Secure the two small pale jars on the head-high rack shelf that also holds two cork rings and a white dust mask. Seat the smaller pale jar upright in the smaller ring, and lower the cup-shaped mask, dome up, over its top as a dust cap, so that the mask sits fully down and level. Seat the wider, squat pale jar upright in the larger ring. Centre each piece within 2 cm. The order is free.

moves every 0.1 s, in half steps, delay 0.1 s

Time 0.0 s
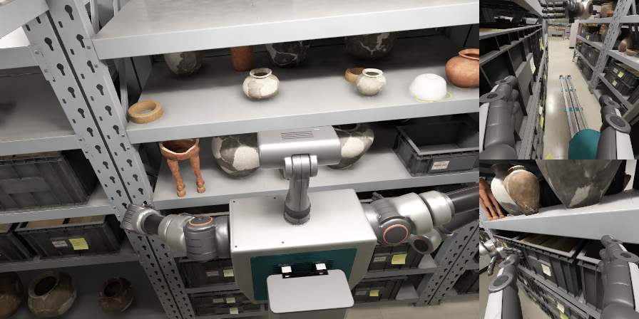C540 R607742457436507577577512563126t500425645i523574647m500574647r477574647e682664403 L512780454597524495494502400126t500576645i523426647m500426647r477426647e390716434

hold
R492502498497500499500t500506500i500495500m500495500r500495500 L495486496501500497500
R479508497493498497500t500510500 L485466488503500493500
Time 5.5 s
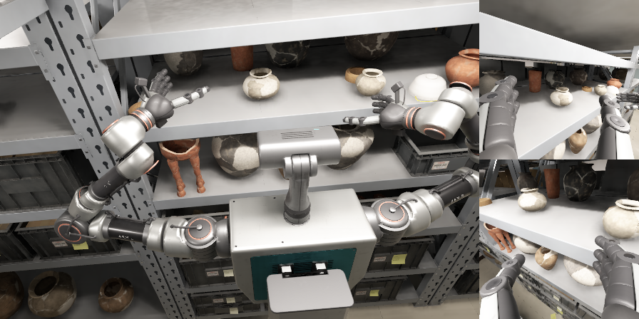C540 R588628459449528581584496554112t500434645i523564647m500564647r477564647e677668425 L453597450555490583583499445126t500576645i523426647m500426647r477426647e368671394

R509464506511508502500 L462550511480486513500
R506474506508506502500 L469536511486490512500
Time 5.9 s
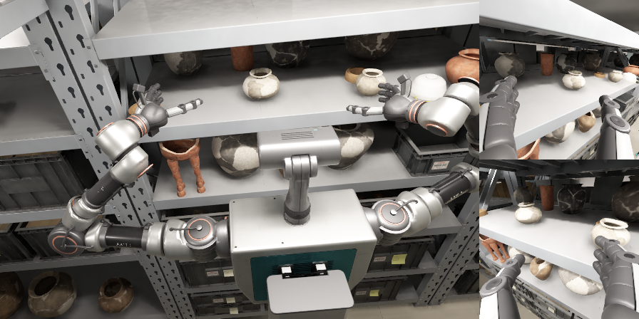C540 R589622460452522585586493550112t500434645i523564647m500564647r477564647e675666427 L446606452549503587587499451126t500576645i523426647m500426647r477426647e368673386

L498502501
hold
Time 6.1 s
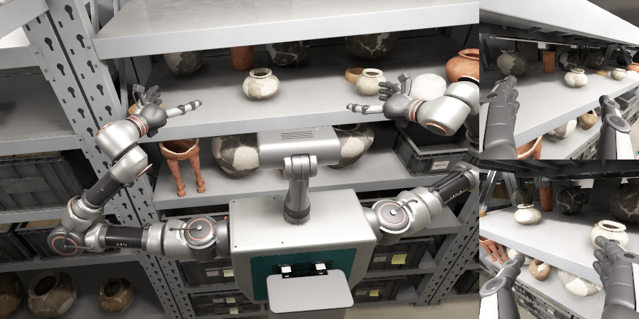C540 R590621460452522585586493550112t500434645i523564647m500564647r477564647e675665428 L445606452548504588588500452126t500576645i523426647m500426647r477426647e368672387

hold
Li500499500r500499500
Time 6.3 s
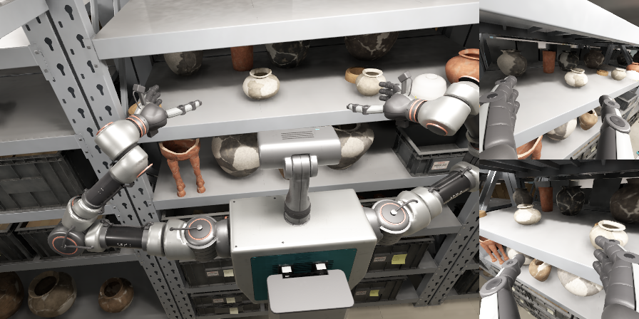C540 R590621460452522585586493550112t500434645i523564647m500564647r477564647e675665428 L445606452548504588588500452126t500576645i523426647m500426647r477426647e368672387

Li500494497r500494497
Li500484492r500484492
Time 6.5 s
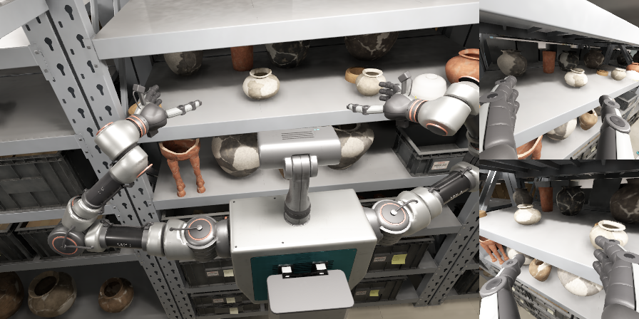C540 R590621460452522585586493550112t500434645i523564647m500564647r477564647e675665428 L445606452548504588588500452126t500576645i523424646m500426647r477424646e368672387

Li500480488r500480488
Li500482489r500482489
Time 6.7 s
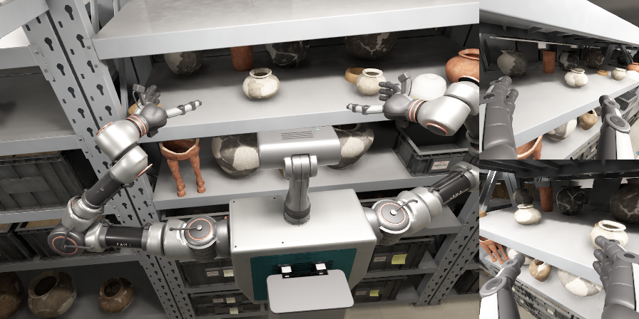C540 R590621460452522585586493550112t500434645i523564647m500564647r477564647e675665428 L445606452548504588588500452126t500576645i523412640m500426647r477412640e368672387

Li500487491r500487491
Li500491493r500491493
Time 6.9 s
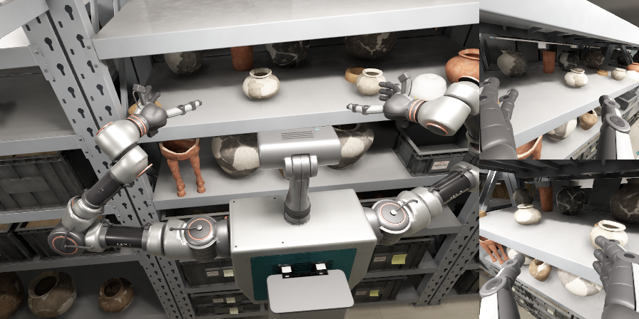C540 R590621460452522585586493550112t500434645i523564647m500564647r477564647e675665428 L445606452548504588588500452126t500576645i523402633m500426647r477402633e368672387

hold
hold
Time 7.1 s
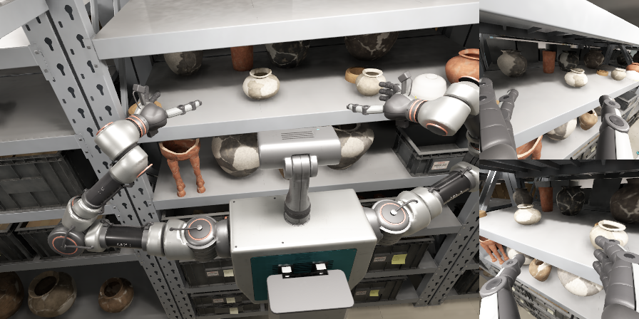C540 R590621460452522585586493550112t500434645i523564647m500564647r477564647e675665428 L445606452548504588588500452126t500576645i523399630m500426647r477399630e368672387

B500498500
B500491500
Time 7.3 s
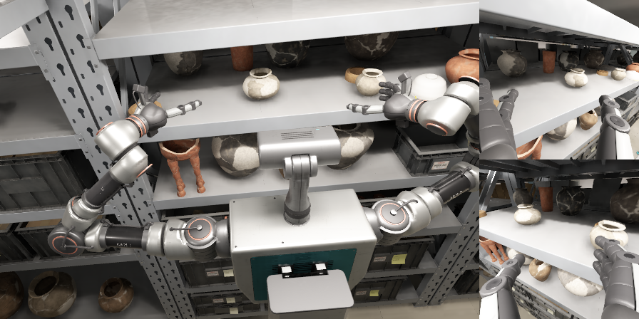C540 R590621460452522585586493550112t500434645i523564647m500564647r477564647e675665428 L445606452548504588588500452126t500576645i523398629m500426647r477398629e368672387

B500478500
B500464500
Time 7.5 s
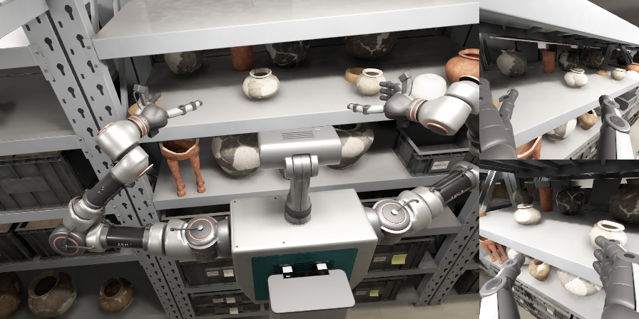C540 R591621460453522585586493550112t500434645i523564647m500564647r477564647e677665428 L446607452548504588588499452126t500576645i523398629m500426647r477398629e369672387

R518504502499500503500 B500453500
B500445500
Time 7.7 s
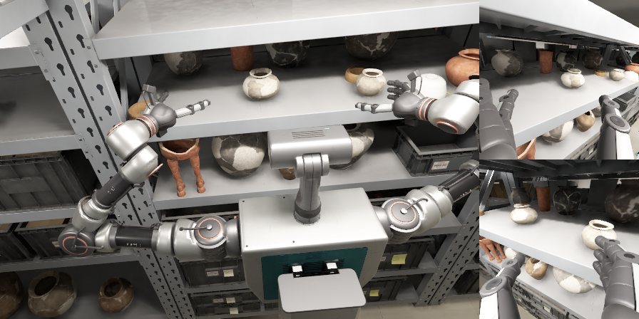C540 R603621461453522585586493550112t500434645i523564647m500564647r477564647e690665428 L458607453548504588588499452126t500576645i523398629m500426647r477398629e382672387

B500441500
B500440500
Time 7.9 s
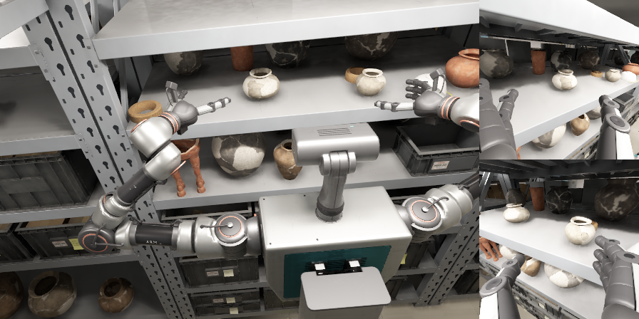C540 R618621462452522585587494550112t500434645i523564647m500564647r477564647e703666429 L474606454548504588588500452126t500576645i523398629m500426647r477398629e396672388

B500443500
B500450500
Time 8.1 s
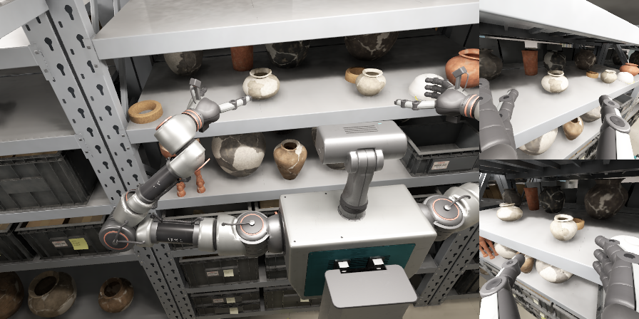C540 R629621462452522585586494550112t500434645i523564647m500564647r477564647e710666429 L484606454548504588588500452126t500576645i523398629m500426647r477398629e403672389

B500460500
B500471500
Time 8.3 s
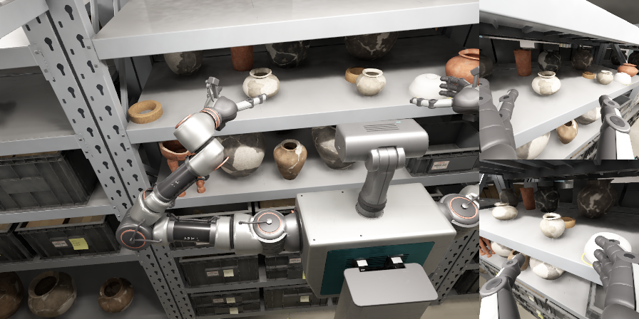C540 R639621463452521585586494550112t500434645i523564647m500564647r477564647e722666430 L495606455548504588588500452126t500576645i523398629m500426647r477398629e414672389

B500484500
hold
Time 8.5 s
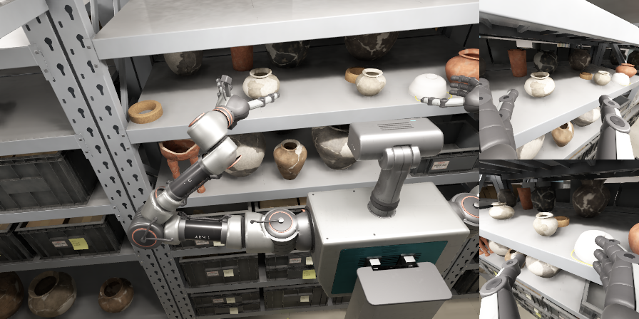C540 R647622463452521585586494550112t500434645i523564647m500564647r477564647e731666430 L503606455548504588588500452126t500576645i523398629m500426647r477398629e423672390

hold
hold
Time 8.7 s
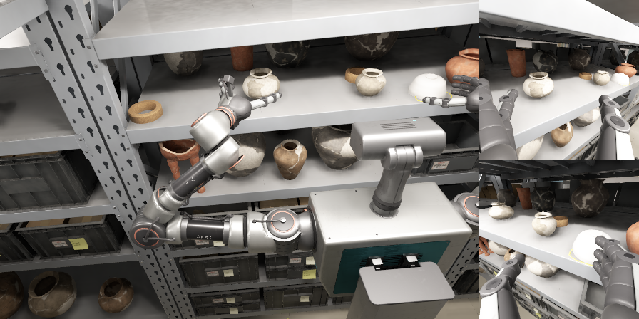C540 R646622463452521585586494550112t500434645i523564647m500564647r477564647e731666430 L502606455548504588588500452126t500576645i523398629m500426647r477398629e423672390

hold
hold
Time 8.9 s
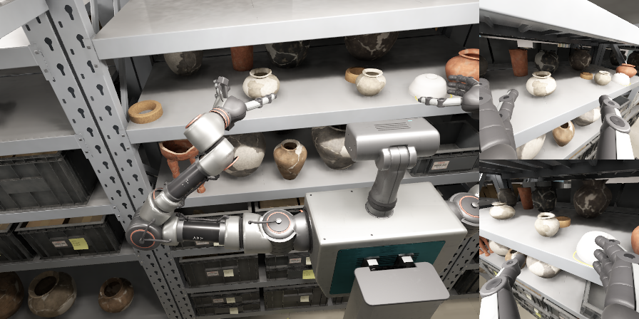C540 R643621463452522585586494550112t500434645i523564647m500564647r477564647e730666430 L498606455548504588588499452126t500576645i523398629m500426647r477398629e422672389

hold
hold
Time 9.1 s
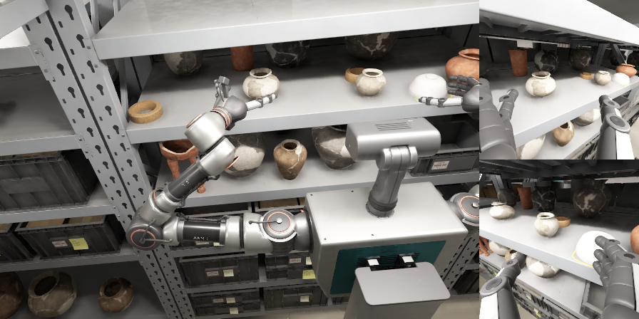C540 R644621463452522585586494550112t500434645i523564647m500564647r477564647e730666430 L500606455548504588588500452126t500576645i523398629m500426647r477398629e422672389

hold
hold
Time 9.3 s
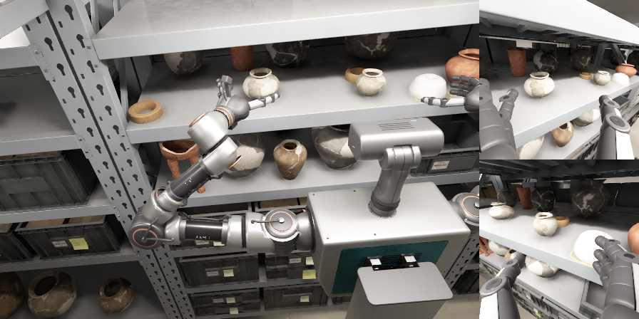C540 R645621463452522585586494550112t500434645i523564647m500564647r477564647e730666430 L501606455548504588588500452126t500576645i523398629m500426647r477398629e422672390

hold
R481504511500506500500 L499504520498500501500t500495500m500505500
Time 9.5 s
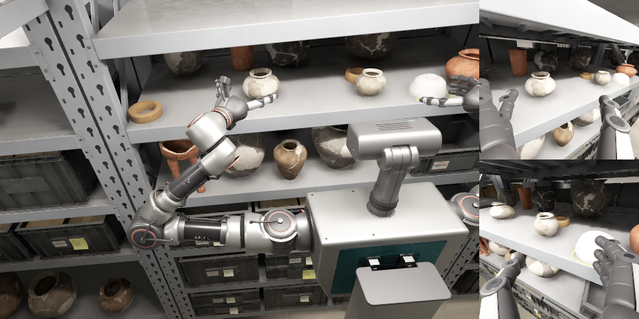C540 R644621463452522585586494550112t500434645i523564647m500564647r477564647e730666430 L500606455548504588588500452126t500576645i523398629m500426647r477398629e422672390

R460508520500514500500 L500506543497500502500t500490500m500511500
R432510531503522501500 L494510569495502503500t500489500m500512500
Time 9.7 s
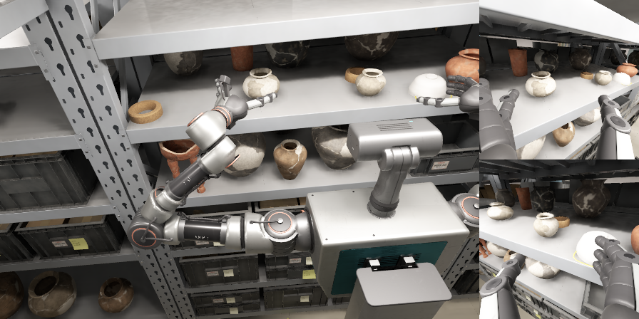C540 R642622464455522587588494547112t500434645i523564647m500564647r477564647e729664433 L500607458548505588588500452125t500573645i523398629m500429647r477398629e422672390

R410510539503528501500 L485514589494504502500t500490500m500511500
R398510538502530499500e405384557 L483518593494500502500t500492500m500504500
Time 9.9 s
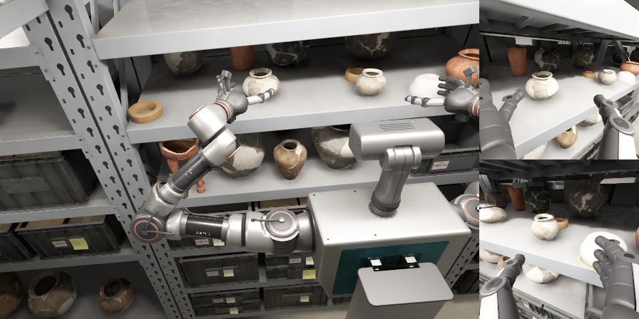C540 R631623469466520592593494536112t500434645i523564647m500564647r477564647e717651445 L500608469549508587587500451107t500564646i523398629m500439647r477398629e423673398

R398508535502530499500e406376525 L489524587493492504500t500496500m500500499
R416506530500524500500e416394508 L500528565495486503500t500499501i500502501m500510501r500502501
